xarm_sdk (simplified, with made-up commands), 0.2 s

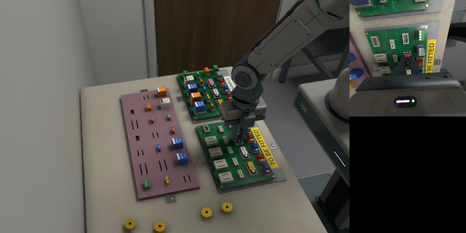R 403 -4 23, 0 1 -100, -100 0 0, 13. Base. Camera 711 566 730, -15 -69 -71, -98 22 0
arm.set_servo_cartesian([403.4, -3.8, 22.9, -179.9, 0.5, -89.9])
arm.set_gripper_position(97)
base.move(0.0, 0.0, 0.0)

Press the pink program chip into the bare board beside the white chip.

arm.set_servo_cartesian([403.5, -3.7, 23.9, -180.0, 0.5, -90.0])
arm.set_gripper_position(0)
base.move(0.1, 0.0, 0.0)
